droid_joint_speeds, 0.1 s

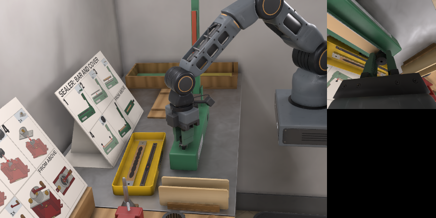R joints -37 41 88 0 52 166, 470 314 950, -1 0 -100, -78 63 1, 25. Torso joints 542. Base. Camera 271 1387 1559, 21 -88 -42, -98 -20 -8

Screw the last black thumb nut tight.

[0.00, 0.00, 0.00, 0.00, 0.00, 0.00, 0.58, 0.000, 0.000, 0.000, 0.00]
